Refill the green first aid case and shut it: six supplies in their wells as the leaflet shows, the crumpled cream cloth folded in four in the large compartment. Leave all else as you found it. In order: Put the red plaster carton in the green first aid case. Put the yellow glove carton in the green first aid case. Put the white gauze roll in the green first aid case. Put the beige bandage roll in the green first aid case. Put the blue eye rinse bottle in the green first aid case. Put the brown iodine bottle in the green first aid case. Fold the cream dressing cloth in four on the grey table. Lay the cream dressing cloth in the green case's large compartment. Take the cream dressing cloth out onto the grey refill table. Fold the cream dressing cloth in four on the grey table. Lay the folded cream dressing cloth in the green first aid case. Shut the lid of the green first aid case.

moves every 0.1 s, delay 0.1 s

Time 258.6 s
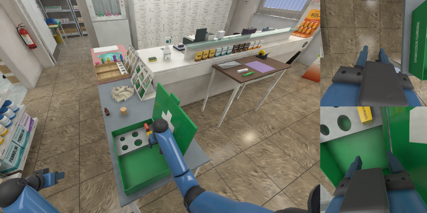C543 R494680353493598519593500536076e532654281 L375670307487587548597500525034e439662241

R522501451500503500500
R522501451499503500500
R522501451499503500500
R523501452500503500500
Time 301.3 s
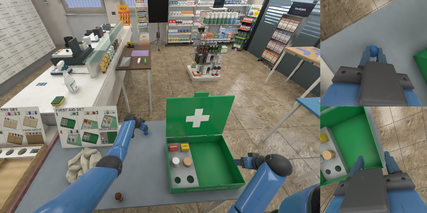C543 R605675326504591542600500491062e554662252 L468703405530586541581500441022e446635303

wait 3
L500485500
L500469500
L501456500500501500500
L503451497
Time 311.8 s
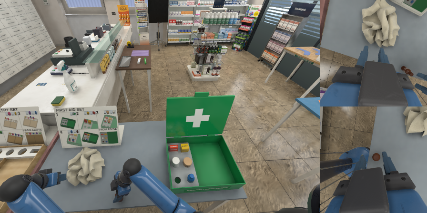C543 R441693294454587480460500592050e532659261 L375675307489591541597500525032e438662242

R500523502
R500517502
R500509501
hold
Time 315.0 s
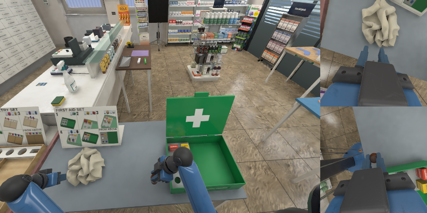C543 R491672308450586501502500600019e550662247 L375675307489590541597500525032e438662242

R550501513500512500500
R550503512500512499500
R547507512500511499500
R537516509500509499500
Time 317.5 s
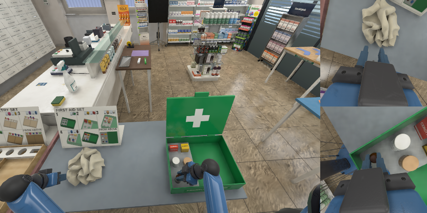C543 R522698317451586514528500596019e550660229 L375675307489591541597500525032e438662242

R501505500
R501505500
R501505500
R501505499
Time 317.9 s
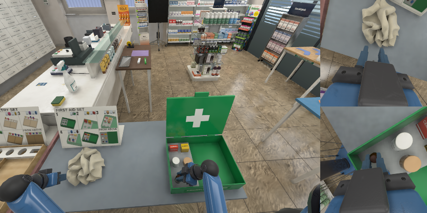C543 R522700317451586514528500596019e550660229 L375675307489591541597500525032e438662242

R501504499
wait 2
R501499500500500499515
R501499500500500499509
hold
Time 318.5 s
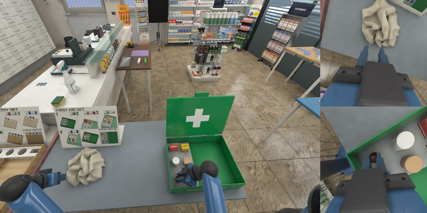C543 R522702316452586514528500596019e550660229 L375675307489591541597500525032e438662242

R501499500500500500500
hold
hold
R500500500
hold
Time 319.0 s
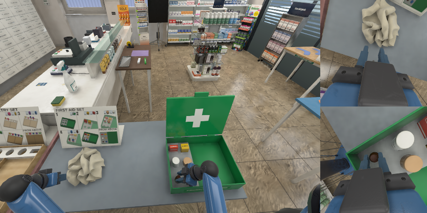C543 R523702316452586514528500596028e550660229 L375675307489590541597500525032e438662242

hold
R500488500
R499475501500499499517
R495471509500496496500
R490473518500493493500
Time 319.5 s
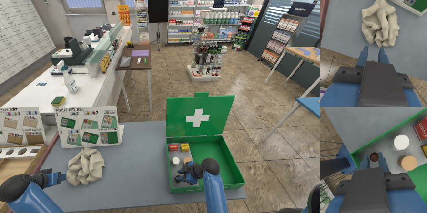C543 R522695317453587513527499596028e550660230 L375675307489590541597500525032e438662242

R486481525499491491500
R484490528499489489500
R483496530500489488500
R483498530500489488500
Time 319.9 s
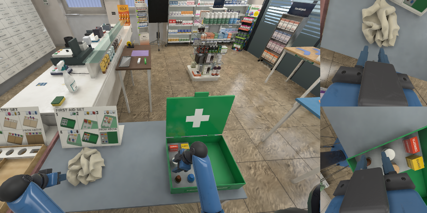C543 R516688328465593507512497599045e550662248 L375675307489591541597500525032e438662242

R483499529500488489500
R483500529500488489500
R484500530500489488500
R484500531500489488500
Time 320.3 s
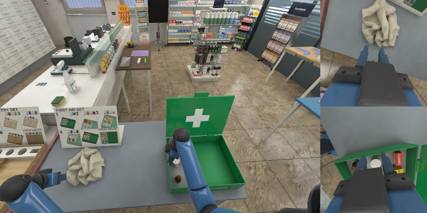C543 R508688341481598502494497600045e544659267 L375675307489590541597500525032e438662242

R484501529500489489500
R485502526500490490500
R490505519501493493500
R495507511501496496500
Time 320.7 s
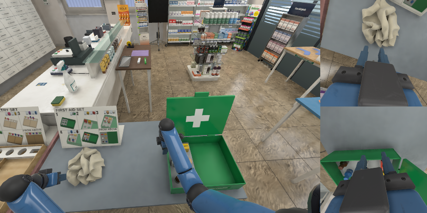C543 R502689353497600500478500597045e535654282 L375675306489591541597500525032e438662242

R498505504500498498500
hold
R500499500
hold
hold
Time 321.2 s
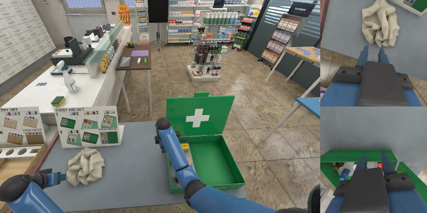C543 R501691355500600500475500597045e533652285 L375675307489590541597500525032e438662242

B499503500
B498508500
B496514499
B494520499
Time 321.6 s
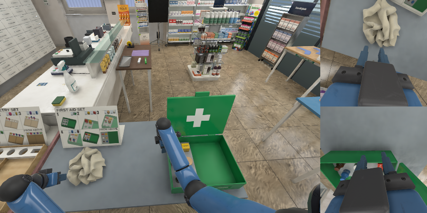C543 R500691355500600500475500597045e532652285 L374675306489591541597500525032e437661242

B492526500
B491530500
B490534499
B489539499
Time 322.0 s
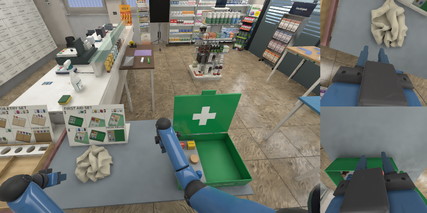C543 R501691355500600500475500597045e535652286 L375675307489591541597500525032e440662243

B487542499
B486544498
B486547498
B486549499
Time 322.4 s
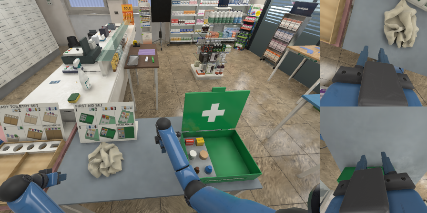C543 R501691355500600500475500597045e535652286 L375675307489591541597500525032e440662243

B485549499
B485550499
B486549499
B486547499
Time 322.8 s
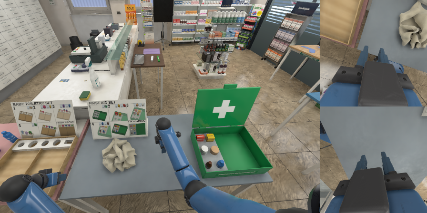C543 R501691355500600500475500597045e536652286 L375675307489591541597500525032e441662243

B486545499
B487543499
R501500500 B489540499
B490536499
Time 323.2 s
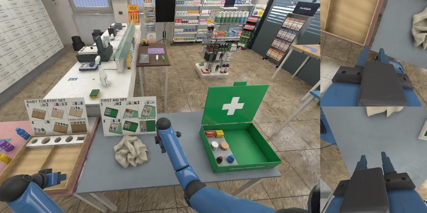C543 R501691355500600500475500597045e535652286 L375675307489590541597500525032e440662243

B491531499
B492526499
B493521500
B495516500
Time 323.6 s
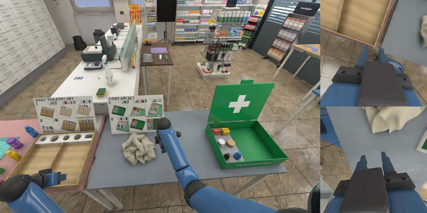C543 R501691355500600500475500597045e535652286 L375676307490591541597500525032e440662243

B497510500
B499504500
hold
hold
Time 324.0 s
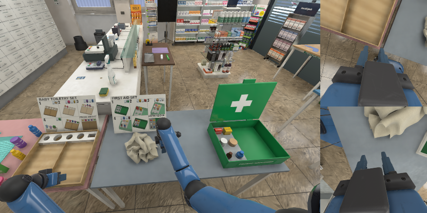C543 R501691356500600500475500597045e534652285 L375676307490590541597500525032e439662242

hold
hold
hold
hold
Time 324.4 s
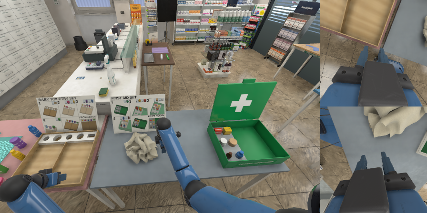C543 R501691355500600500475500597045e533652285 L375675307489590541597500525032e438662242

hold
hold
R497506507
R493512515
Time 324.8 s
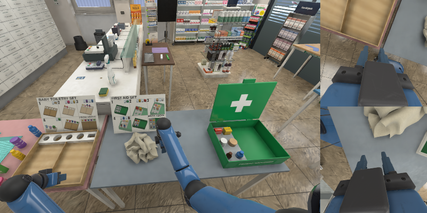C543 R500691356500600500475500597045e533652285 L375675307489591541597500525032e438662242

R490517522
R489520527
R489521528
R489520526
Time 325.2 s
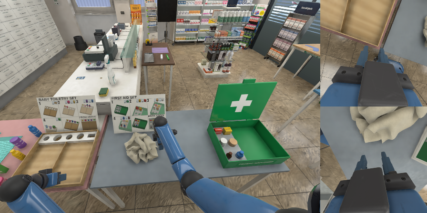C543 R496699366500600499475501597045e530647292 L375675307489590541597500525032e438662242

R491515520
R494510513
R497505506
hold
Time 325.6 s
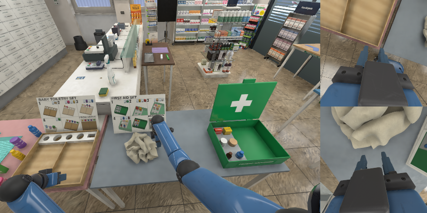C543 R493705373500600499475501597045e526641301 L375675307489591541597500525032e438662242

hold
R500509501500500502500
R500519502499500504500
R500524502499500504500
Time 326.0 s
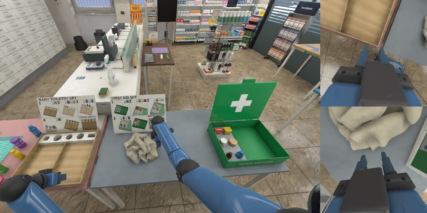C543 R492708374498600499475500597045e526640302 L375675307489590541597500525032e438662242

R500524502499500504500
R500522501499500504500
R500518501500500503500
R500509501
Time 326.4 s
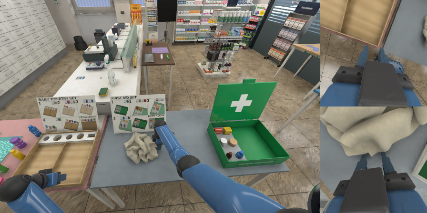C543 R492719374492600497475501597045e526638305 L375675307489591541597500525032e438662242

R500502500
hold
R500500500500500500460
R500500500500500500460
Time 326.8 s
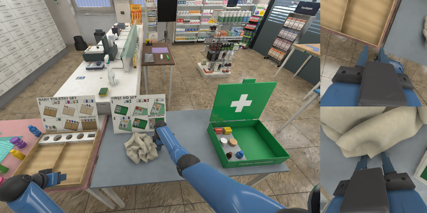C543 R492720375492600498475500597045e526637306 L375675307489590541597500525032e438662242

R500500500500500500460
hold
hold
R500499500500500500466
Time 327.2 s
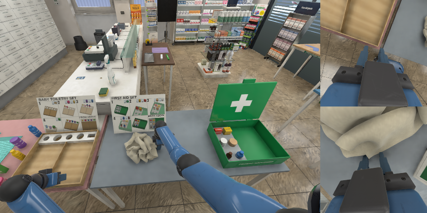C543 R492720375492600498475500597027e526637306 L375675307489591541597500525032e438662242

hold
hold
hold
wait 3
R500490500500503504500 L507496506502502500518
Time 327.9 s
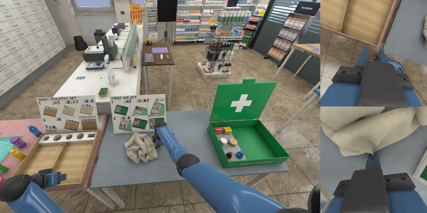C543 R492720375492600498475500597002e526637306 L375675307489591541597500525032e438662242

R500480500501505509500 L515492512505505500500
R500471500502507513500 L522488517507508499500
R500465500502508515500 L526486521508509499500
R500462501501509516500 L527485523508509499500
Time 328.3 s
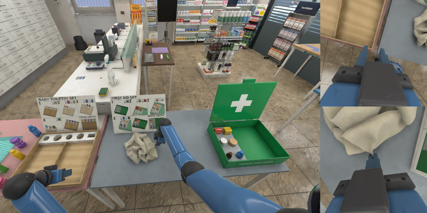C543 R492710375478597501484495599002e531642300 L382672313494587549599498517042e439662241

R499461501501509516500 L527485523508510499500
R499461502502509516500 L526485522509510499500
R499461502502509516500 L527486522509509499500
R500461501502509517500 L527485522509509499500
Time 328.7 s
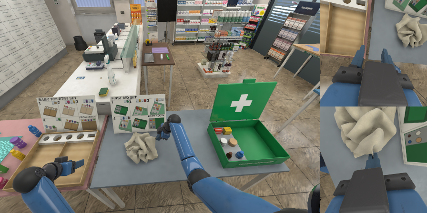C543 R492694376456589508499490600002e537648294 L394665323502580560600495502050e440662241

R501460502502509517500 L528484522509510498500
R500459502502509516500 L528484522509510498500
R500459502502509516500 L527485522509510499500
R500458503502510516500 L527485522508510499500
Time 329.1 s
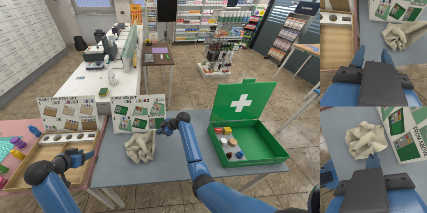C543 R492676376438576518515489598002e542651290 L406658333513572568599494487050e440662242

R500456503502510516500 L528484522508511499500
R501453503502510515500 L528483521508511499500
R501451503502511515500 L528483521508512498500
R501449503503512514500 L528483521508512498500
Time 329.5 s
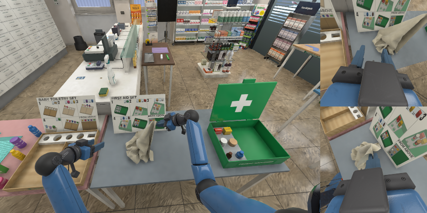C543 R492656378426559531532491594002e545653287 L418651342526563573595496470050e439661245

R501448503503513513500 L527482521507512499500
R501450503502512511500 L525483518506512499500
R501452503502511509500 L523484516505512499500
R501453503502511508500 L521485515504512499500
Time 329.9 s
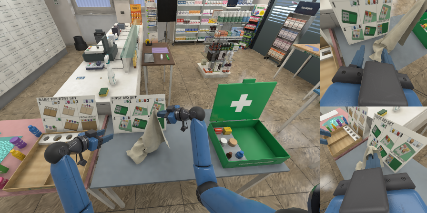C543 R493634379424545547550496586002e545653286 L430644351540555573588498453050e436661251

R501454503502511507500 L520486513504512499500
R501455503502511505500 L518487512503511499500
R501454503501512504500 L517487511502511499500
R501455503501512503500 L516487509501511499500
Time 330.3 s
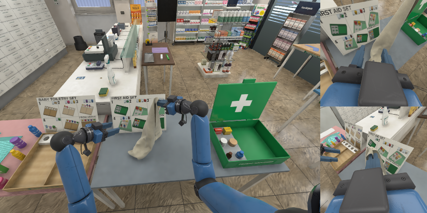C543 R493614380429536560564499576002e544651290 L438638357553551567578500438050e433659260

R501455504501511502500 L514487509501511499500
R500455503500511501500 L513488508501511500500
R500456503500512500500 L513488507500511500500
R500456503500512500500 L513488507500511500500
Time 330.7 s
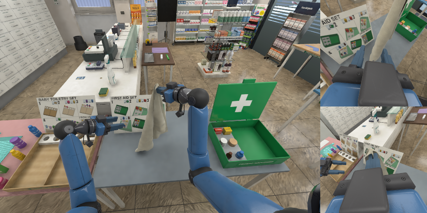C543 R494594382440534572577500564002e539645300 L445633361564550558567500426050e430656269

R501455502501512500500 L512488507500511500500
R501456502500511500500 L512489507500511500500
R501456502500511500500 L512489506500511500500
R501456502500512500500 L512488506500511500500
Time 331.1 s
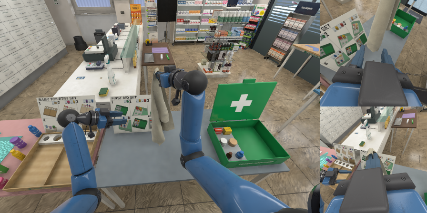C543 R494575383453534581587500550002e530633311 L450628364573550546553500415050e428651279

R501457502500512500500 L512488506500510500500
R501464501500509500500 L510490505500509500500
R501473500500507500500 L507493504500507500500
R501485500 L504496502
